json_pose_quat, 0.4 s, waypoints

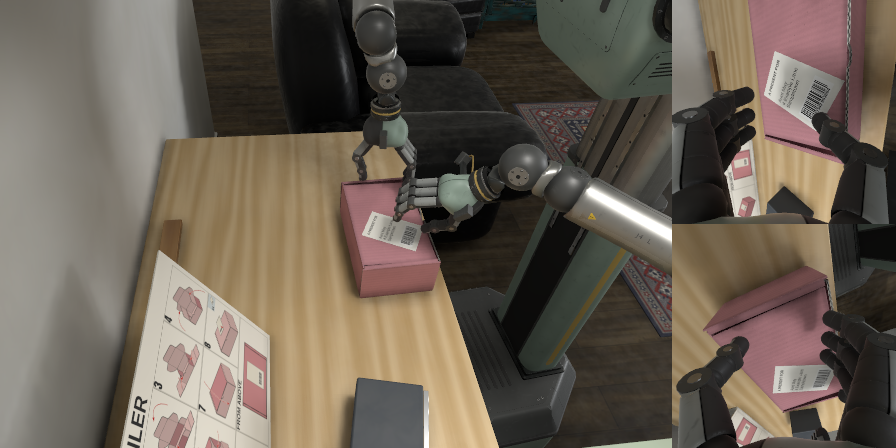R 377 -107 135, -5 12 -99, -93 35 9, 76, tips 0 -47 146, 23 47 147, 0 47 147, -23 47 147. L 362 50 155, 57 -35 -74, -73 20 -66, 59, tips 0 39 145, 23 -38 147, 0 -38 147, -23 -38 147. Base. Camera 682 701 852, -17 -68 -72, -98 21 3
{"right": {"position": [0.377, -0.107, 0.135], "rotation": [0.011, -0.565, 0.823, 0.062], "gripper": 0.076, "thumb": [0.000, -0.047, 0.146], "index": [0.023, 0.047, 0.147], "middle": [0.000, 0.047, 0.147], "ring": [-0.023, 0.047, 0.147]}, "left": {"position": [0.362, 0.050, 0.155], "rotation": [0.143, -0.540, 0.761, -0.331], "gripper": 0.059, "thumb": [0.000, 0.039, 0.145], "index": [0.023, -0.038, 0.147], "middle": [0.000, -0.038, 0.147], "ring": [-0.023, -0.038, 0.147]}, "base": [0.000, 0.000, 0.000]}

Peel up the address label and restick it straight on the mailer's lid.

{"right": {"position": [0.372, -0.132, 0.132], "rotation": [0.048, -0.263, 0.948, 0.175], "gripper": 0.104, "thumb": [0.000, -0.062, 0.145], "index": [0.023, 0.060, 0.147], "middle": [0.000, 0.060, 0.147], "ring": [-0.023, 0.060, 0.147]}, "left": {"position": [0.360, 0.047, 0.154], "rotation": [0.046, -0.730, 0.634, -0.250], "gripper": 0.065, "thumb": [0.000, 0.042, 0.145], "index": [0.023, -0.041, 0.147], "middle": [0.000, -0.041, 0.146], "ring": [-0.023, -0.041, 0.147]}}
